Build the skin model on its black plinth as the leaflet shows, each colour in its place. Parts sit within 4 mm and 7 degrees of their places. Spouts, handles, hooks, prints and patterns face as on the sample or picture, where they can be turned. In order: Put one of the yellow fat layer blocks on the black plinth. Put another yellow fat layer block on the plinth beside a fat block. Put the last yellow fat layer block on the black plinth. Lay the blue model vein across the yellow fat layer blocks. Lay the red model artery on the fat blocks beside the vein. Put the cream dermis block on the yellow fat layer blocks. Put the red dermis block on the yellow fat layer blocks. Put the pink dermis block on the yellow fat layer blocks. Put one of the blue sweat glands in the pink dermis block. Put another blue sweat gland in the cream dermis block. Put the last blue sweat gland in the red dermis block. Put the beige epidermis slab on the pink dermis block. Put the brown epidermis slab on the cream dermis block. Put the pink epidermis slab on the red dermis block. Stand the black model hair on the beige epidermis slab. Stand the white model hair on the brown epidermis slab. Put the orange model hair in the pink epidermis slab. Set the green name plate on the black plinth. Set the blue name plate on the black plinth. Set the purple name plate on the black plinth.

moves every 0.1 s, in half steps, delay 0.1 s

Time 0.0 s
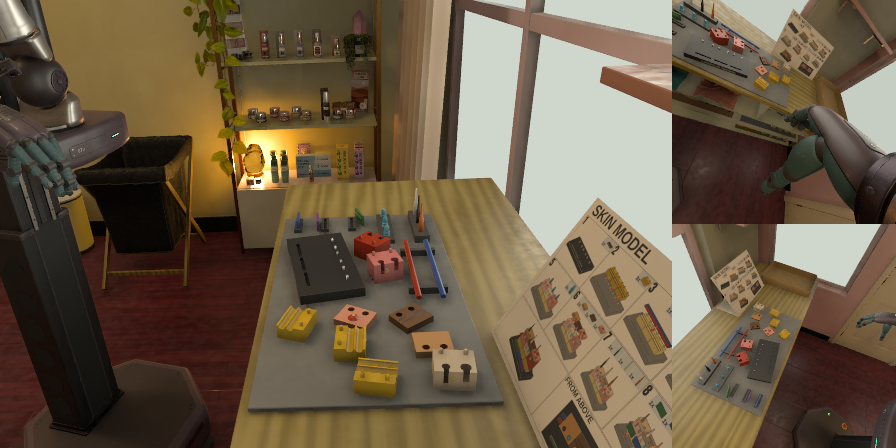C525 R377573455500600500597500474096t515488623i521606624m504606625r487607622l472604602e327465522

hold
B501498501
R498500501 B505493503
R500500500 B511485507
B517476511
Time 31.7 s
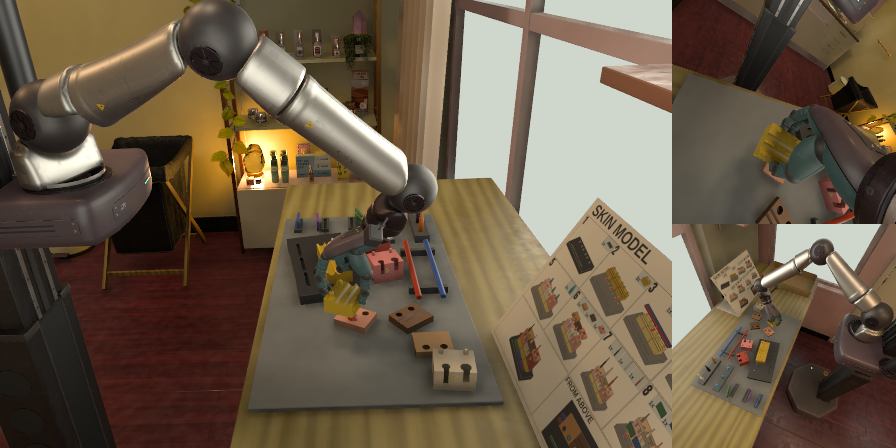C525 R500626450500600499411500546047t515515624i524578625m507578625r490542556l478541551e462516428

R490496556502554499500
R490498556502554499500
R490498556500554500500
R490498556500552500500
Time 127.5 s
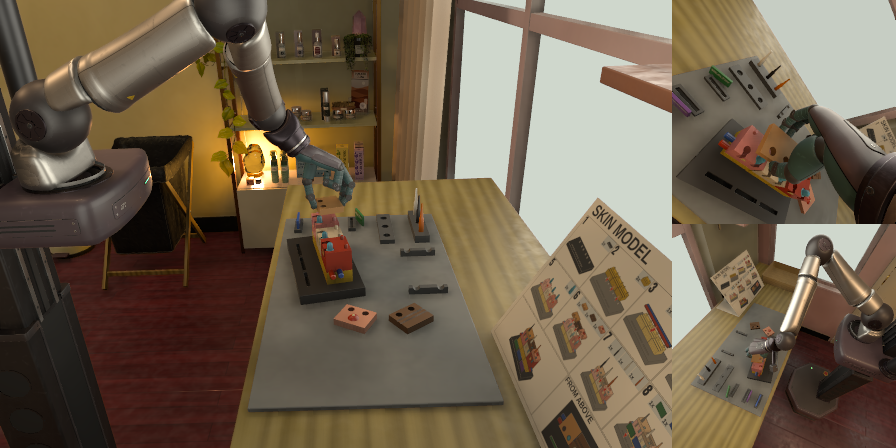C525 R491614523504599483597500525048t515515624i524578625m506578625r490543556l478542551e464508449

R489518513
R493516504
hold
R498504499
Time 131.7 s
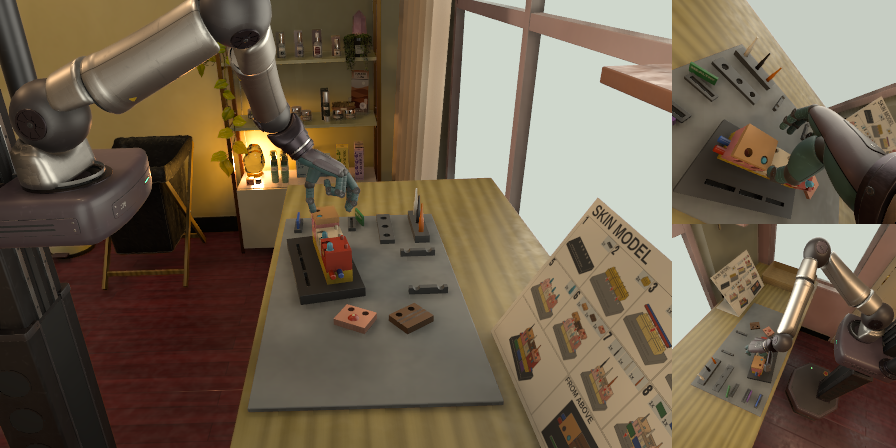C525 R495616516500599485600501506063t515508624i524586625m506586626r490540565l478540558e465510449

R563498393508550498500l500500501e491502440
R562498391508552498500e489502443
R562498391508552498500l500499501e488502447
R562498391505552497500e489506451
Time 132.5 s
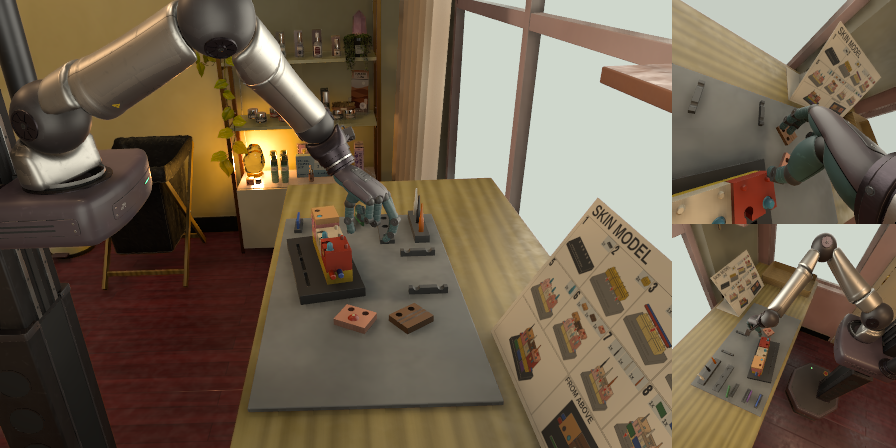C525 R516617483496600495587501451063t515508624i524586625m506586626r490540566l479539560e462512432

R560556391505552495500e513554470
R561568393505552495500e516566475
R558574396505550495500e517572479
R550576408502544493500e517572485
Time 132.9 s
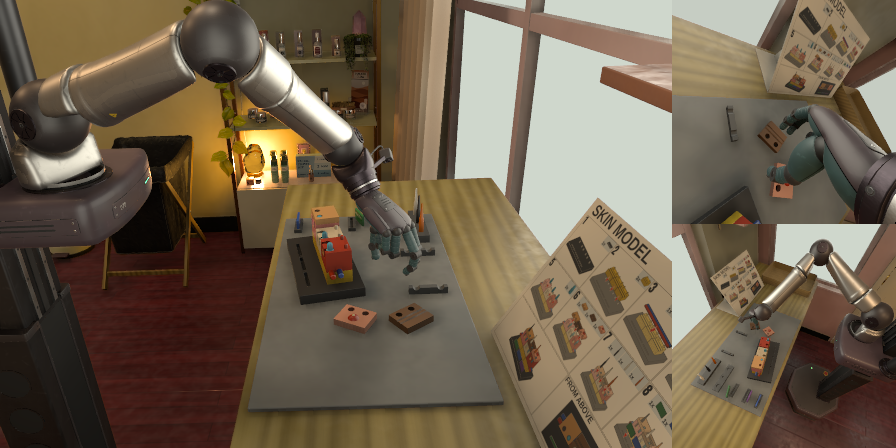C525 R526626466497600499570501429063t515508624i524586625m506586626r490540566l479539560e464521428

R538568430503534495500
R523560455501522496500
R512544474
R503530489
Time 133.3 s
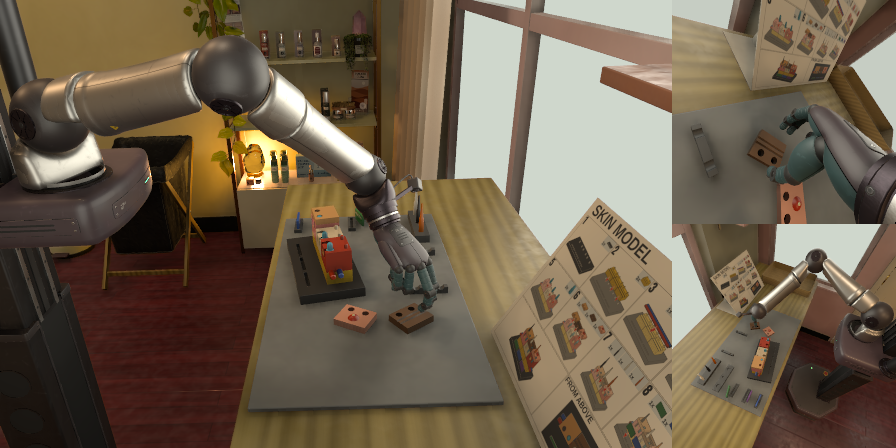C525 R531637457499600500558500419063t515508624i524586625m506586626r490540566l479539560e466529427

R499516496
hold
R498502501
hold
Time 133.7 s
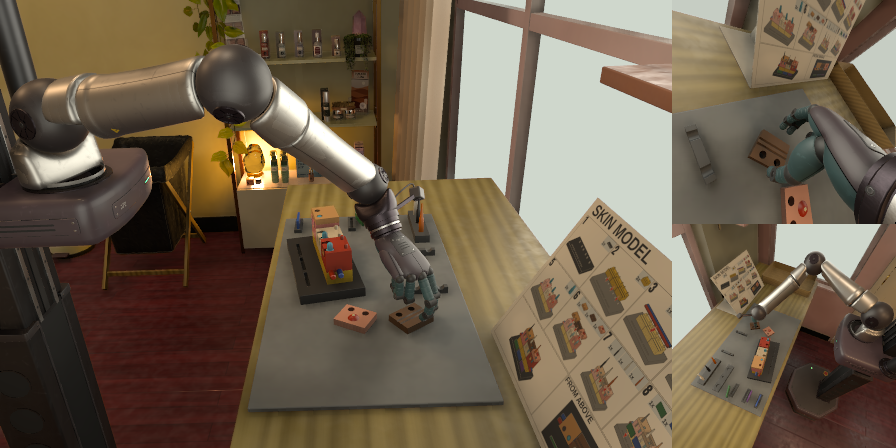C525 R531639457500600500558500419063t515508624i524586625m506586626r490540566l479539560e466531427

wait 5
R499506502
R499514502
R499526502
R498534501t500505500i500495500m500495500
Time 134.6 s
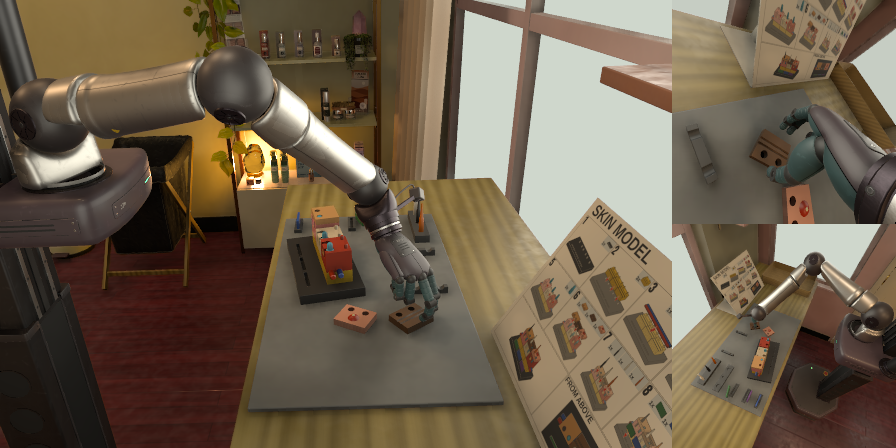C525 R531640457500600500558500419063t515508624i524586625m506586626r490540566l479539560e467532428

R498532501
R498524501t500505500i500495500m500495500
R498514501t500505500i500495500m500494500
Rt500504500i500495500m500494500
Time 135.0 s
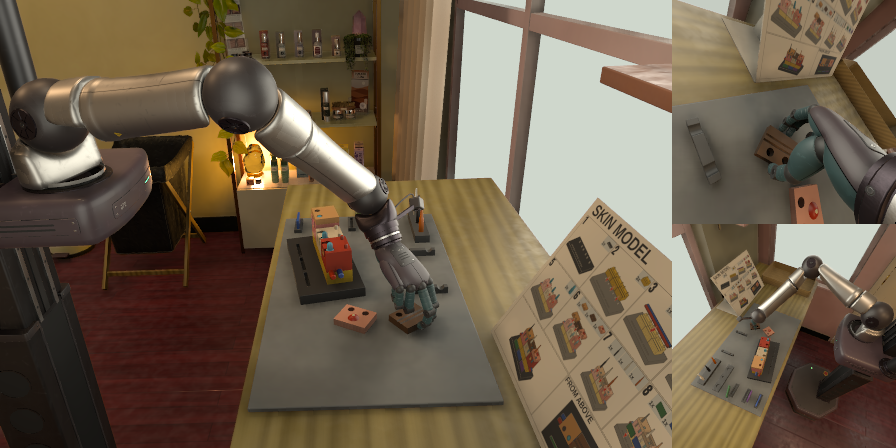C525 R531645457500600500558500419053t515512624i524580625m506580626r490540566l479539560e468535429

Rt500499500i500499500m500499500
Rt501511499i499496499m500495498r500500499l500500499
Rt502523496i499491499m500491497r500500497l500500497
Rt502532493i499486498m500486496
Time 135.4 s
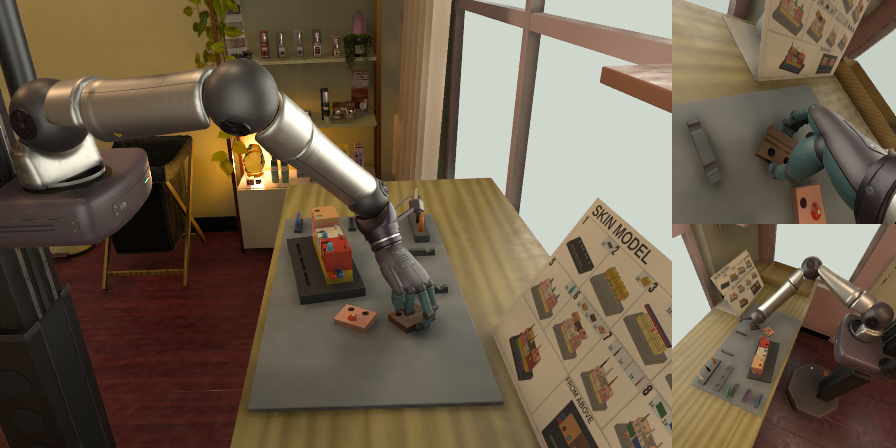C525 R531645457500600500558500419050t515513624i524578625m506578625r490540565l479539559e468536429

R498494499r500500497l501500497
R498486501t502531493i499484497m499484496r500500497l501501498
R493474506500496500500l501501498
R486458516500488500500r500500497l500500498
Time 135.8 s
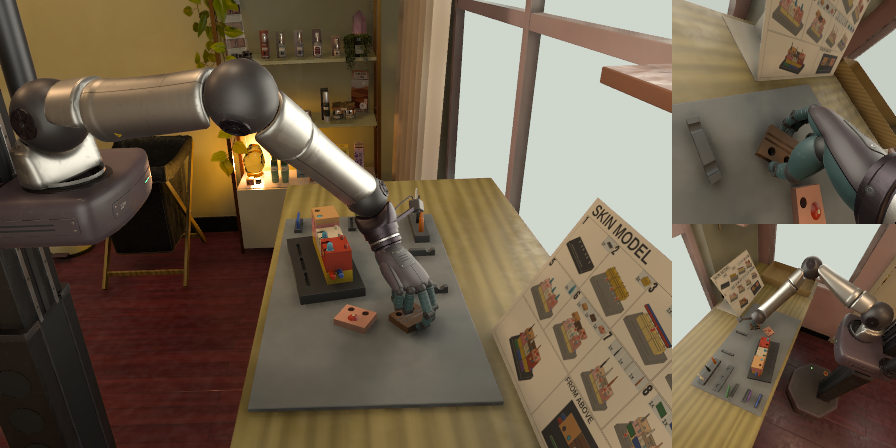C525 R531645457500600500558500419048t515515624i524578625m506578625r490540562l479540556e467535429

R472442534500478500500
R459426550500466500500r500500497l500500498
R448414563500458500500e476426488
R442408571500452500500
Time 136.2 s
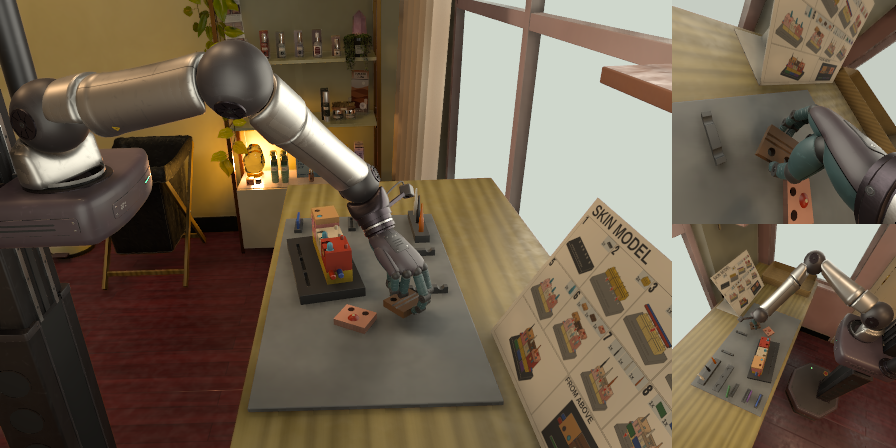C525 R527636463500600500568500426048t515515624i524577625m506577625r490540559l479540553e465525428

R439406576500450500500r499501499l500501498
R438408578500448500500
R438420578500448500500
R437438576501448502500r500501499l500501499
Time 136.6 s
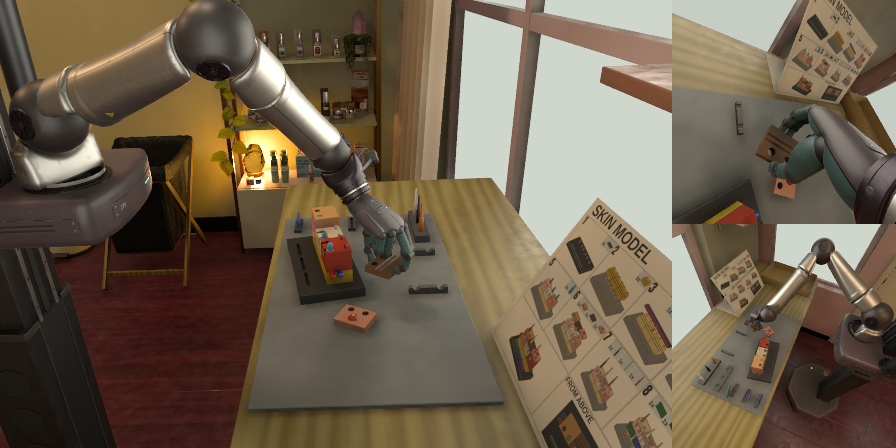C525 R518621475500600500585499447048t515515624i524577625m506577625r490541557l478541551e460512427

R437460576501448502500
R437478576500448500500e491478504
R438488578500448500500r500502499e498490507
R438496578502448499500
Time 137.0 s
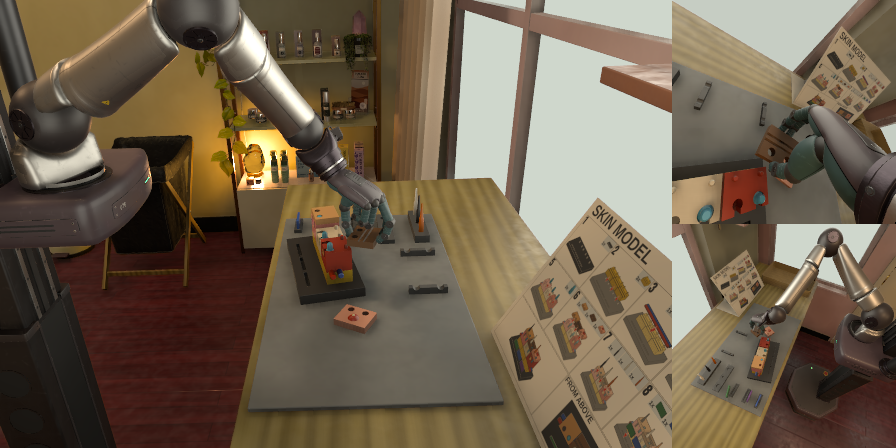C525 R508615487500600499596500473048t515515624i524577625m506577625r490541556l478542551e458507428

R438496578502448499500
R438498578502450499500
R442500571500452500500
R448502563500458500500e508504514
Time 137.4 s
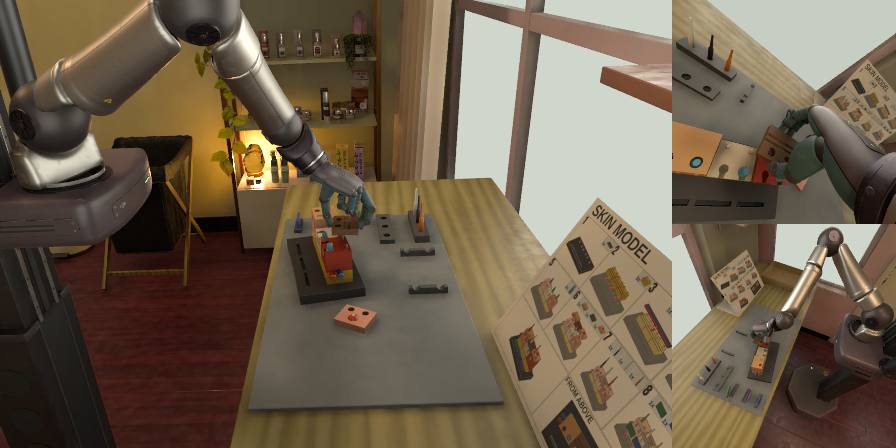C525 R499615500500600500600500501048t515515624i524577625m506577625r490543556l478542551e458506431

R461512547501468502500
R473520530501480502500
R486524516500488500500
R491520506
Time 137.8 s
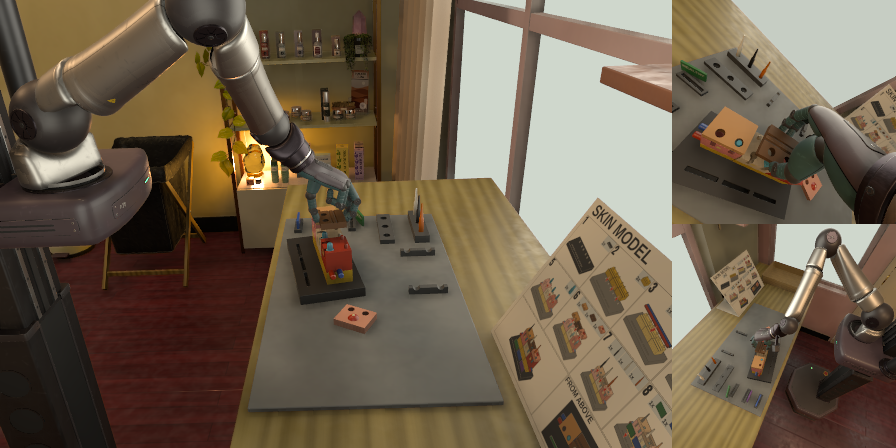C525 R493617507500600500598500518048t515515624i524577625m506577625r490543556l478542551e460508433

R496514501
hold
hold
hold
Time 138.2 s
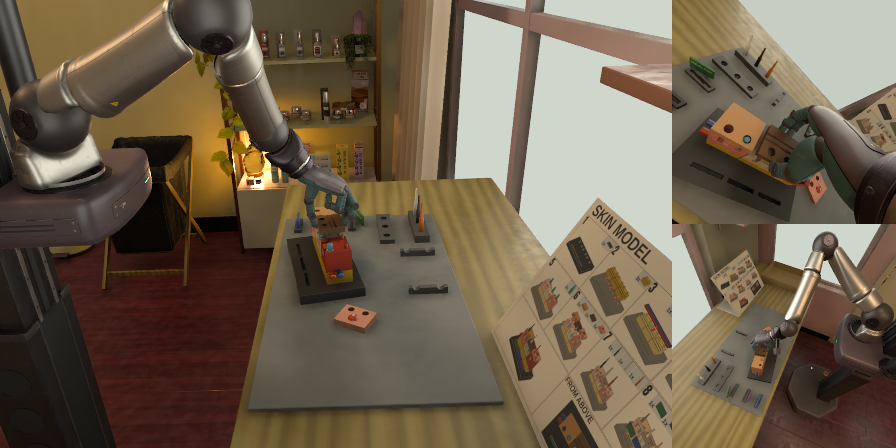C525 R493619508500600499598500520048t515515624i524577625m506577625r490543556l478542551e461510433

hold
R498498501502500501500
R499500504503500503500
R500504506
R499508504
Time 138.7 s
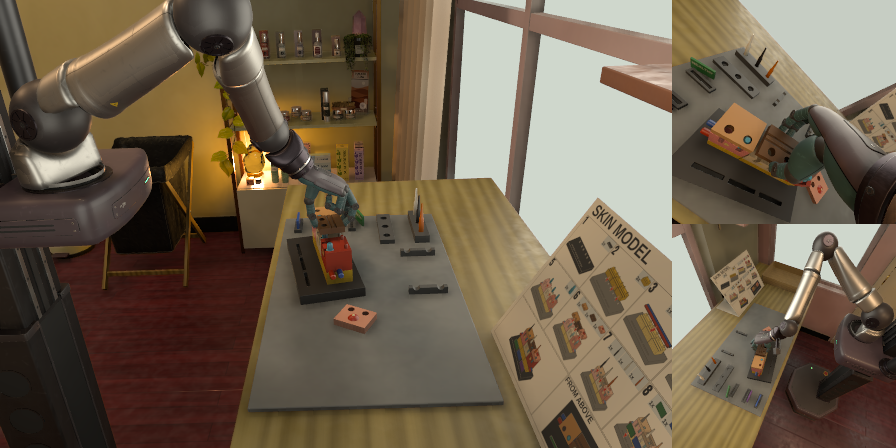C525 R493619508499600500598501520048t515515624i524577625m506577625r490543556l478542551e461510433

R499510502501500502500
R498512501
R498512499
R498512499
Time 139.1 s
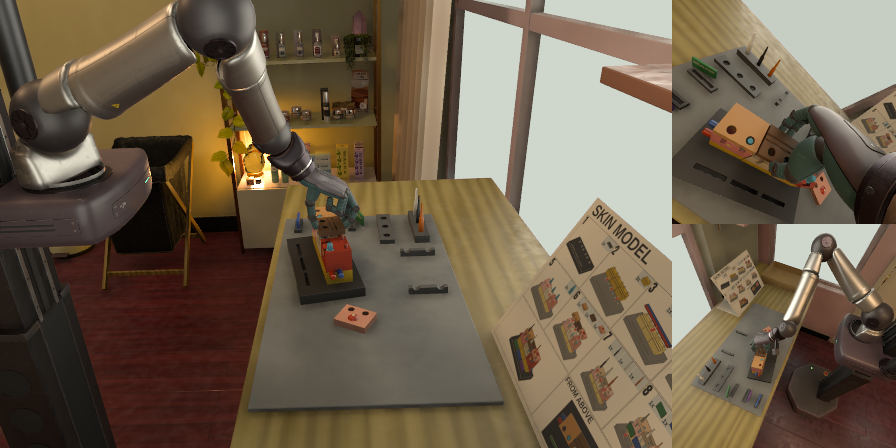C525 R493621509498600501598502520048t515515624i524577625m506577625r490543556l478542551e462511433

R498512499
R498512499
R498514499
R498514499
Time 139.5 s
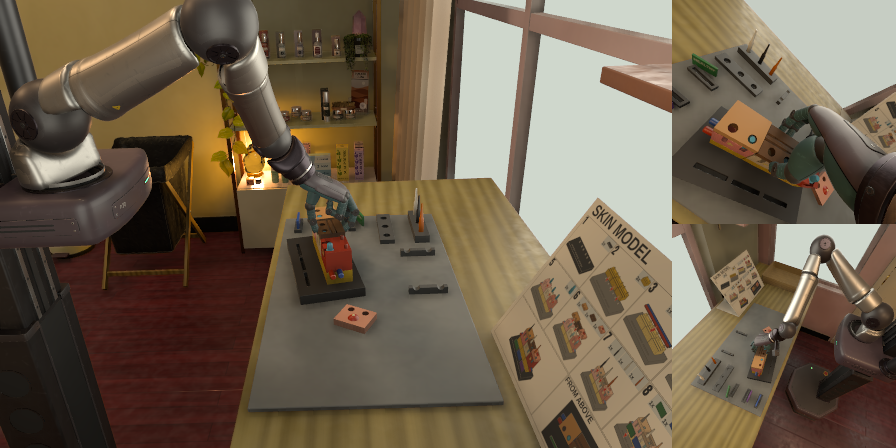C525 R493623509498600501598502520048t515515624i524577625m506577625r490543556l478542551e463513434

R499512498
hold
hold
hold
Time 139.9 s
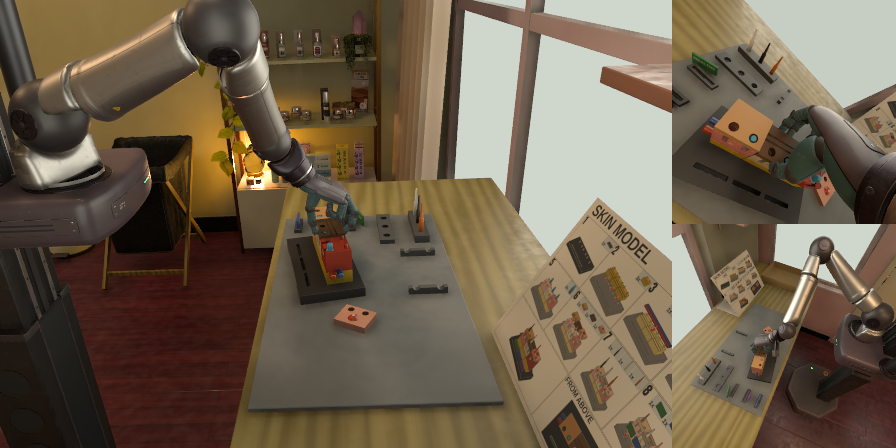C525 R493624509498600501598501520047t515514624i524577625m506577625r490543556l478542551e463514434

R498504499t501517497i499493499m500493498
R498502499t500501500i500500501m500500501
R498500499t500498500i500502500m500502500
R498496499t500496500i500504500m500504500e499502496
R498488499t500493500i500508500m500508500r500499502l500499501e497496495
R497476497i500507500m500507500r500497503l501497503e492488492
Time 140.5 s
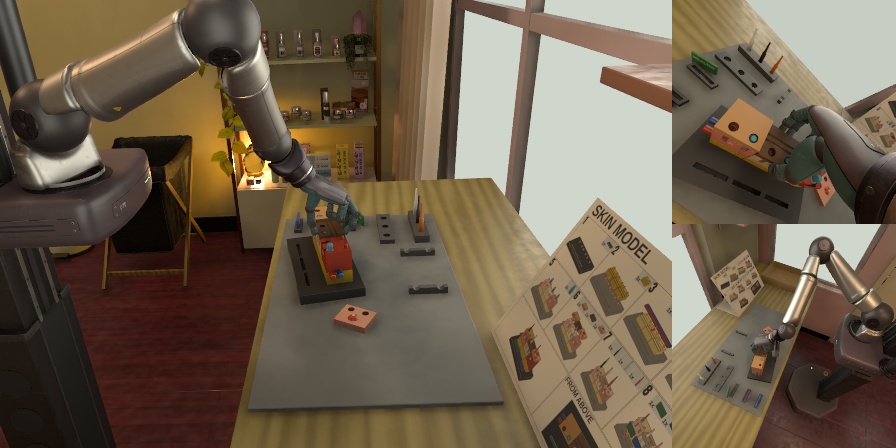C525 R493624509498600501598502520053t515511624i524579625m506579625r490543556l478542551e463514434

R501464487500496500500t500498500i500504500m500504500r500499505l500499504
R504456474500488500500r500499503l500499503
R510460450500476500500r500501505l500499506
R514470426499464498500r500499505
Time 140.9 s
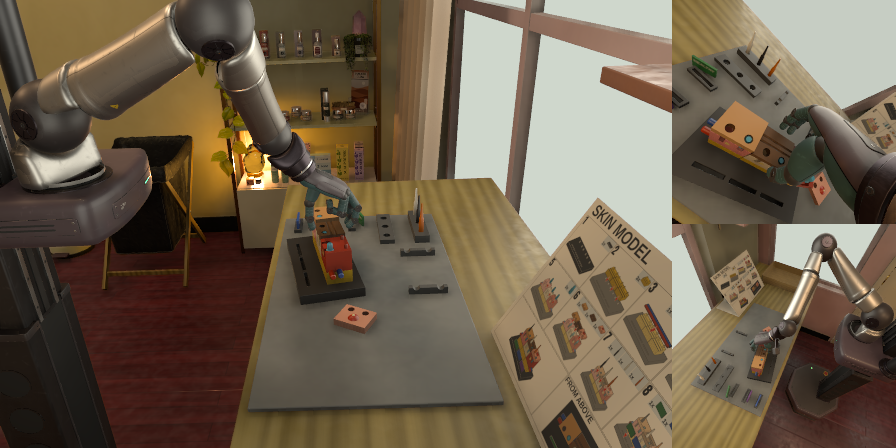C525 R494619507498600500597502523064t515507624i524586625m506586625r490541561l478540555e459508430

R519482406499456498500r500499505l501500504e439458423
R520492395499450498500r500500502
R521498391500448500500r500500501
R523504391502448499500
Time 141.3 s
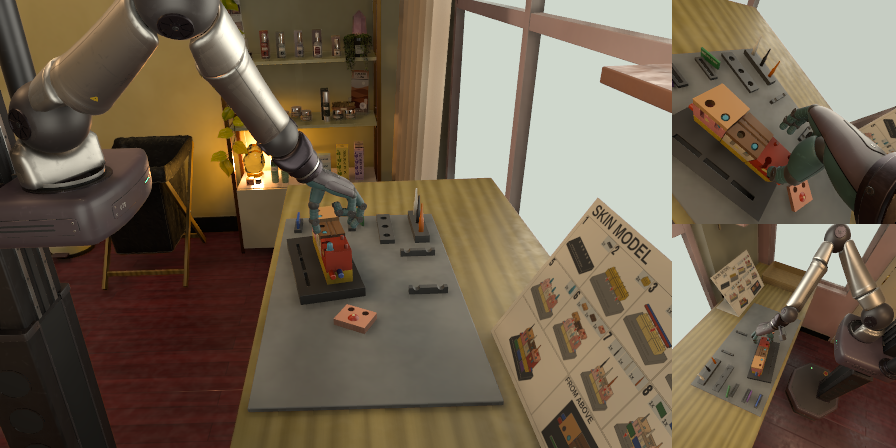C525 R497616493499600499589501545063t515507624i524586625m506586625r490541566l479539559e450501419

R523516391501448498500
R523532391501448498500
R523550391502446499500
R522564393502448499500
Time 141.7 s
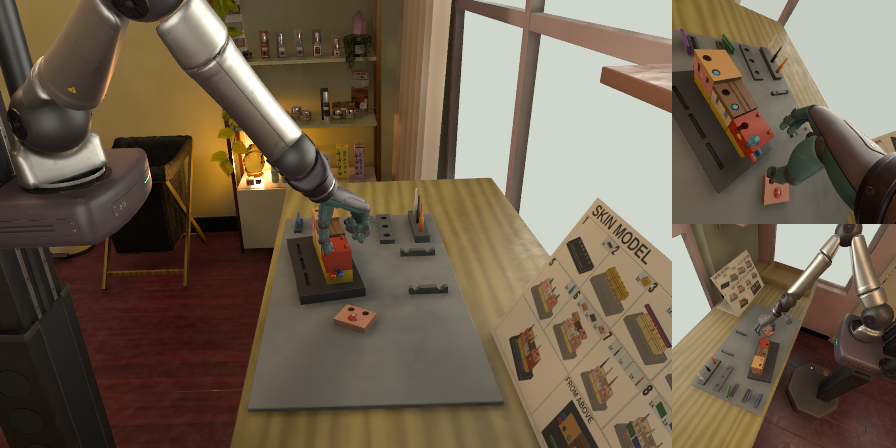C525 R500619478500600500575501566063t515507624i524586625m506586625r490540566l479539560e445498417

R518574402500452500500e527552485
R513576416500460500500
R508570442500472500500
R504560466500482500500
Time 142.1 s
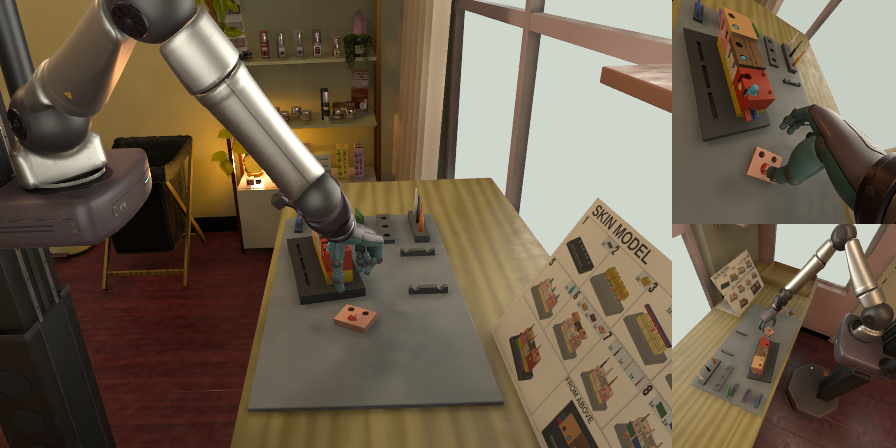C525 R504631461500600500553500585063t515507624i524586625m506586625r490540566l479539560e450507413

R500546484
R498532494
hold
R500506500
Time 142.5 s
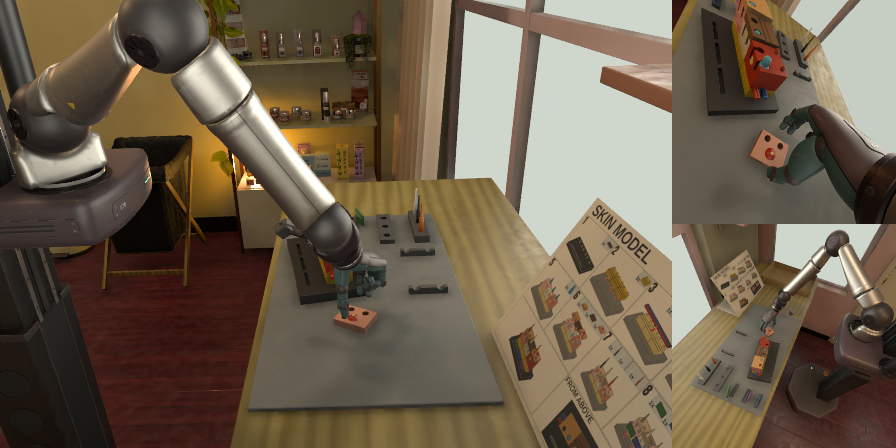C525 R505638458500600500548500588063t515507624i524586625m506586625r490540566l479539560e452513411

hold
hold
hold
R498506501
R497514503
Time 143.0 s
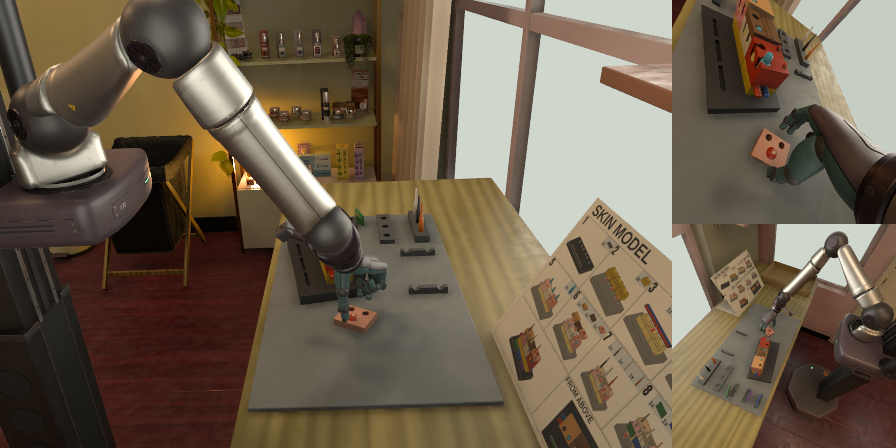C525 R505639458500600500548500587063t515507624i524586625m506586625r490540566l479539560e452513411

R497526503
R499534502t500505500i500495500m500495500
R498532501
R498526501t500505500i500495500m500495500
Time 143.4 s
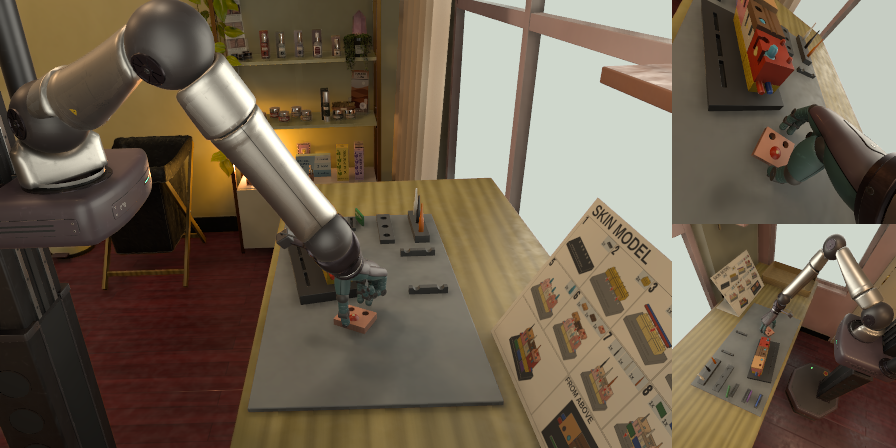C525 R505644458500600500549500587056t515511624i524582625m506582625r490540566l479539560e453517410

R498514501t500505500i500495500m500495500
Ri500495500m500495500
Rt500499500i500495500m500499500
Rt501506500i499498500m500498500
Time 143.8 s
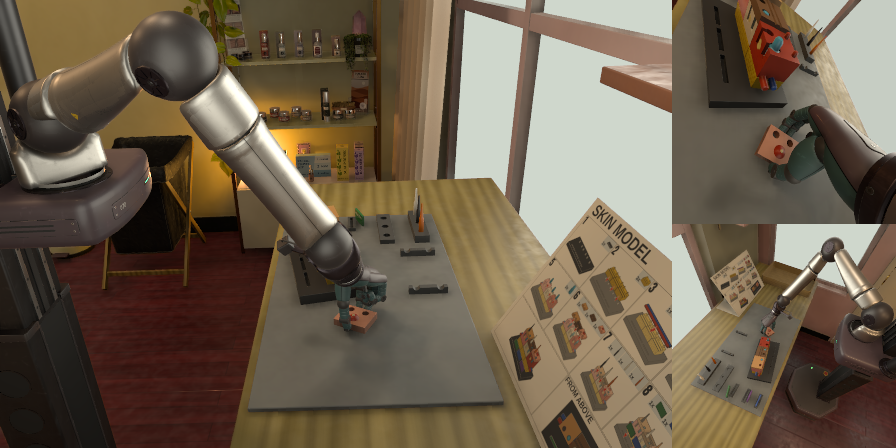C525 R505645458500600500548500587051t515513624i524578625m506579625r490540566l479539560e453519410

Rt501519497i499493499m500493498r500500498l500500498
Rt502530494i499488498m500487497r500500497
R498494501t502530493i499486497m500486496l501500497
R498486501499498498500t502531493i499483497m500484496r500500497
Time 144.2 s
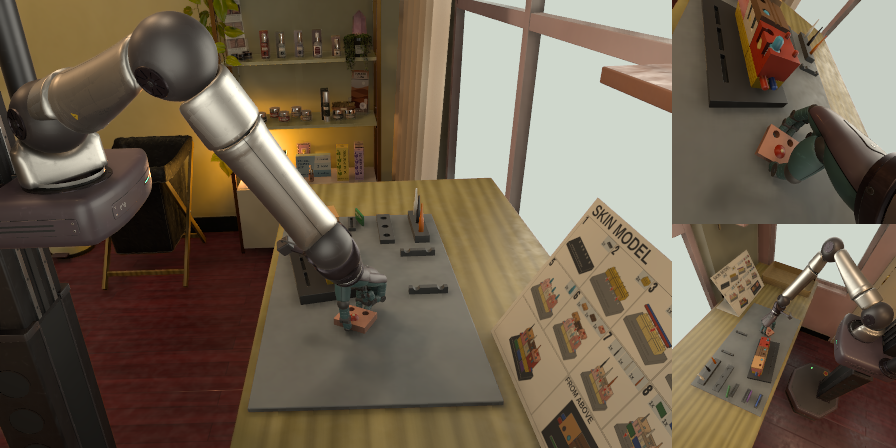C525 R505645458500600500549500587048t515515624i524578625m506578625r490540563l479539557e453519410

R497472505499490498500r500500497l501501498
R496456509500482500500l500500498
R494438516500470500500t503532492i498485497r500500497l500500498
R493422520500458500500e502434553
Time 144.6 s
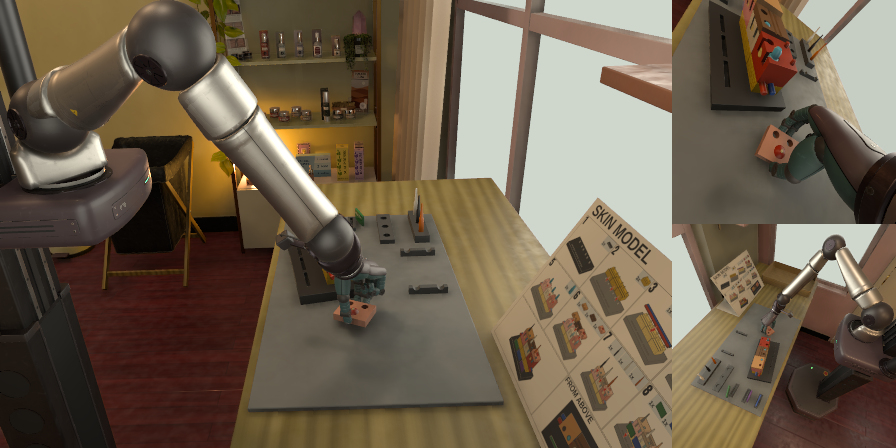C525 R505640459500600500541500591048t514515624i524577625m507577625r490540560l479540555e453514412

R492410525500452500500r500501497l500501498
R491404527500448500500
R491402527500448500500
R490404525500446500500t504531492r499501498l500501498
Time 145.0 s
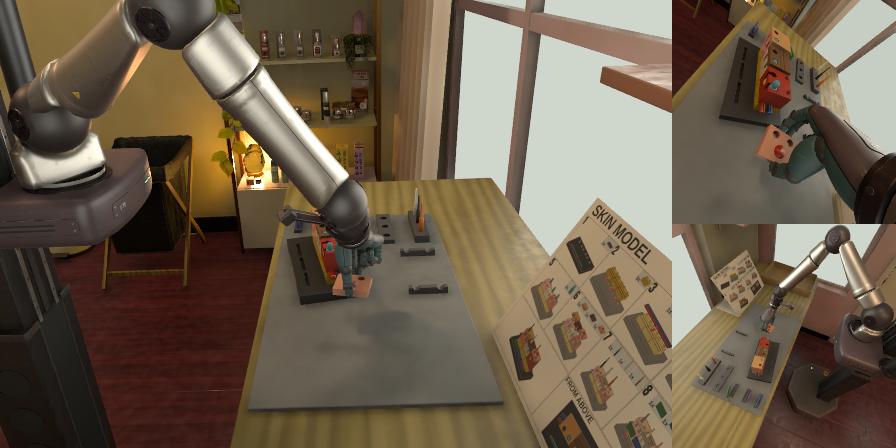C525 R504626464501600500516500599047t514515624i524577625m507577625r490541558l479541553e452503420

R490418525501446502500
R490438525499446502500
R491460527499446502500r500502499
R491478527500446500500
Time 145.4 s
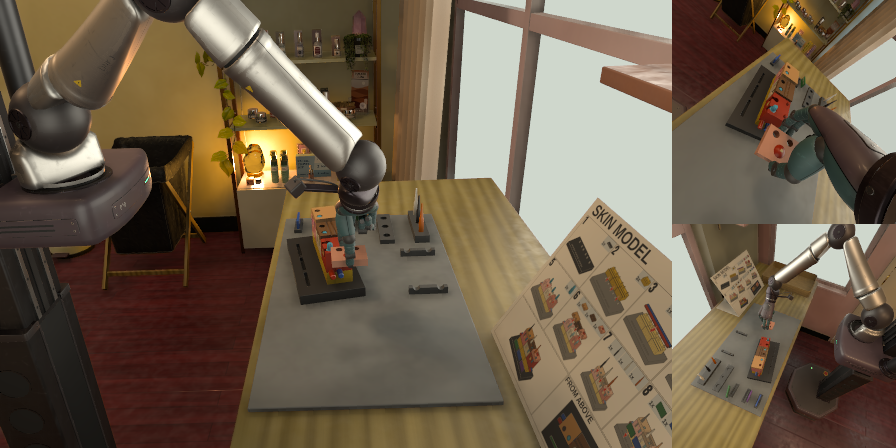C525 R502615468500600500486500599047t516515624i524577625m507577625r490542556l478541551e452498426

R491490527500446500500
R490496525500446500500
R491498527500446500500
R491500527500448500500
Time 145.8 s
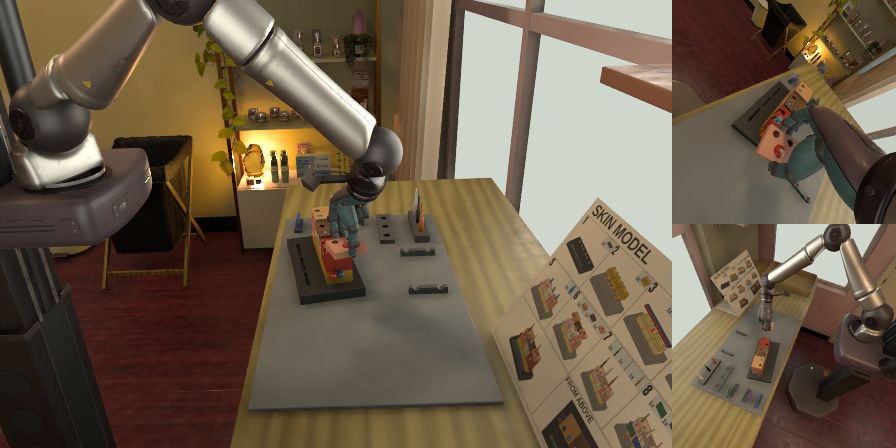C525 R501613472500600500458500591047t516515624i524577625m507577625r490543556l478541551e455501430

R491500527500448500500
R490500525500448500500
R490498525500446500500e524518543
R490498525501446502500
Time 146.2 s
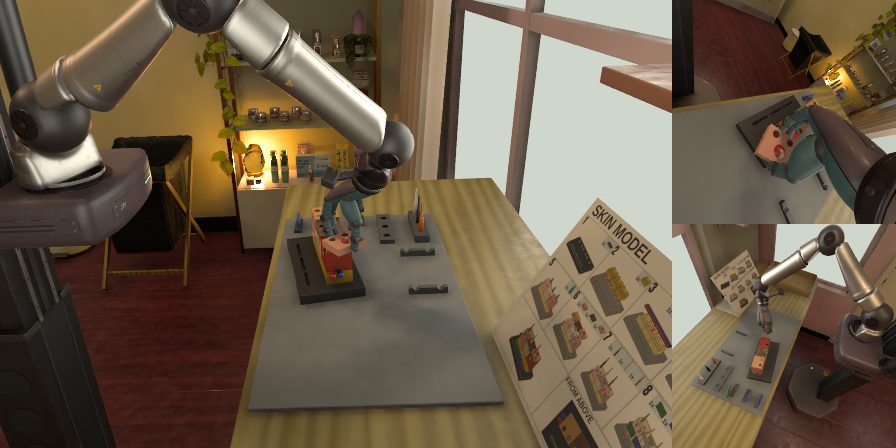C525 R500614476500600500434500575047t516515624i524577625m507577625r490543556l478541551e459504435

R493498527498446501500
R490500525498446501500
R490500525500446500500t501531492i499484497
R490498525500448500500
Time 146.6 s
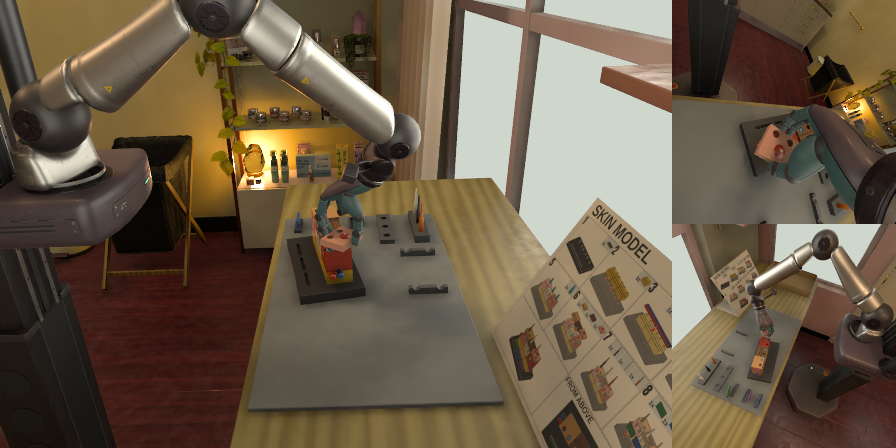C525 R499614480500600500415500552047t516515624i524577625m507577625r490543556l478541551e462506442

R491498527500448500500
R493498527500448500500
R491498527500446500500
R490498525500446500500
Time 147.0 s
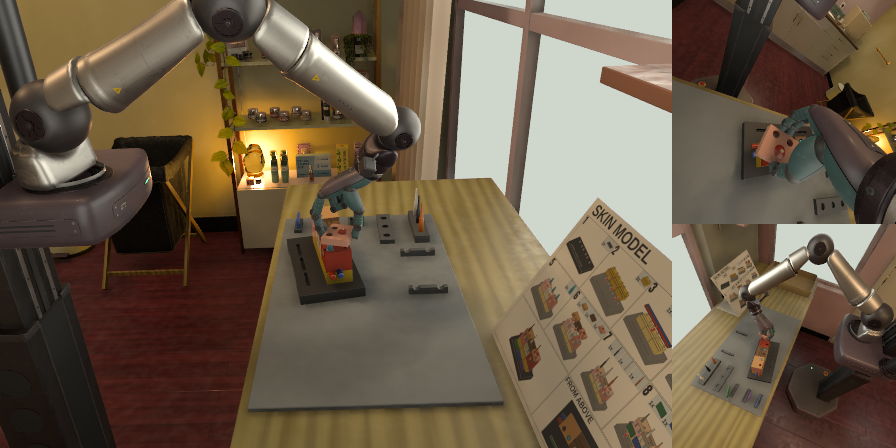C525 R498614484500600500404500529047t515515624i525577625m507578625r490543556l478541551e463508447

R490498525500446500500
R490498525500446500500
R490498525500450500500
R492500523500454500500t504531492m499484495
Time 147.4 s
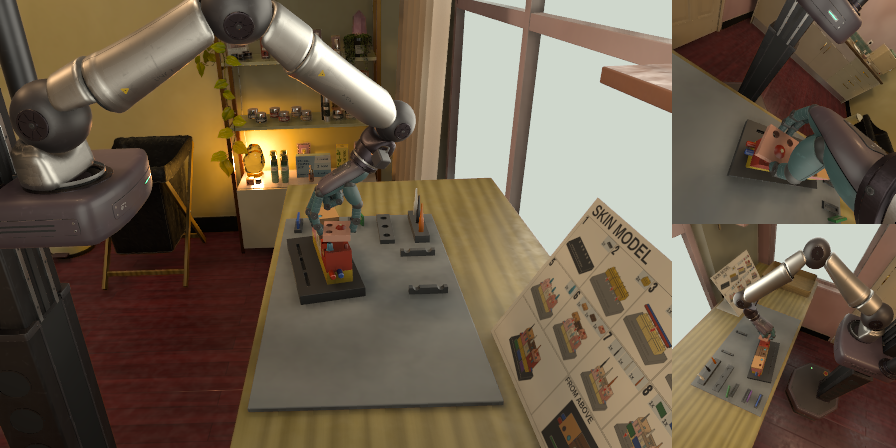C525 R496614489500600500400500497047t514515624i525577625m507578625r490543556l478541551e465509455

R494506516500466500500
R494514510500476500500
R497518503
R496518501
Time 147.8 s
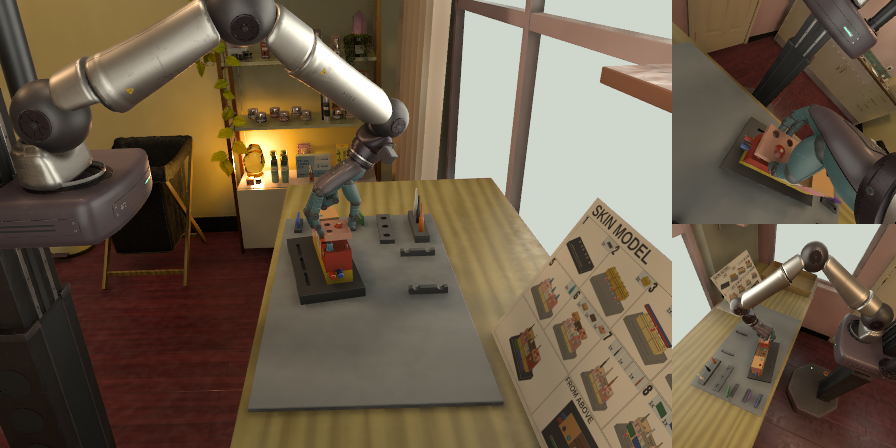C525 R496615491500600500402500481047t516515624i525577625m507577625r490543556l478541551e466511459

R498512499
R498506499
hold
hold
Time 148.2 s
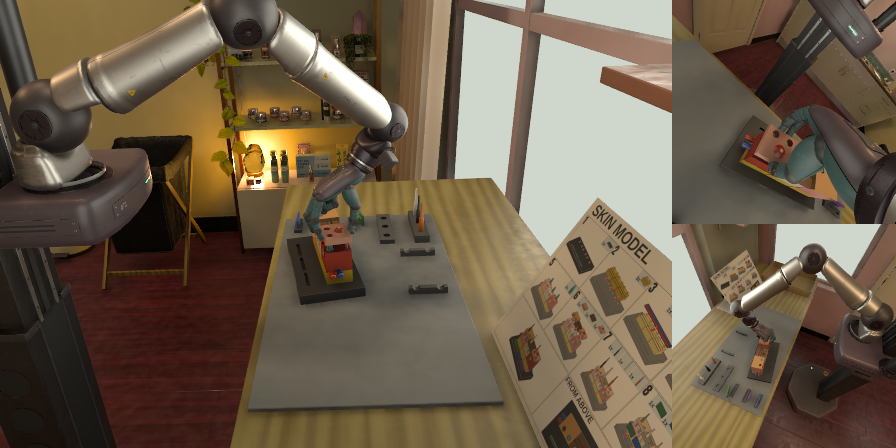C525 R496617491500600500402500480047t516515624i525577625m507577625r490543556l478541551e466512460

hold
R498500501
R497502503498500501500
R497504505
R497508503
R496510501
